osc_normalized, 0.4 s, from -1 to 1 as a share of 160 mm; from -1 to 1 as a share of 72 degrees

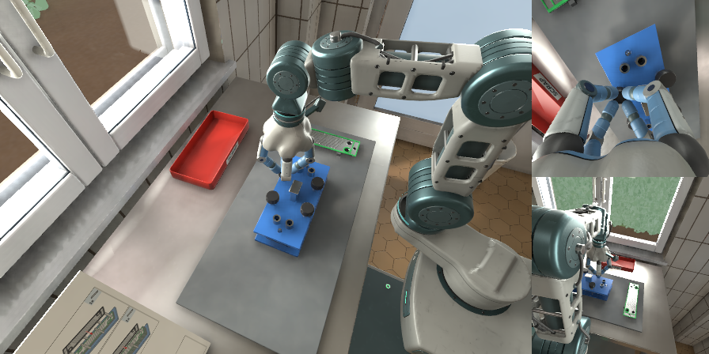R 534 -10 1029, 0 0 -100, -42 91 0, 16, tips 0 -18 156, 17 0 156, 0 17 156, -18 0 156. Base. Camera 380 379 1570, 27 -52 -81, -89 -45 -2

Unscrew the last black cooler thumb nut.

[0.000, 0.000, 0.000, -0.004, -0.003, 0.704, 0.98, 0.000, 0.000, 0.000, 0.000, 0.000, 0.000, 0.000, 0.000, 0.000, 0.000, 0.000, 0.000, 0.000, 0.000, 0.000]
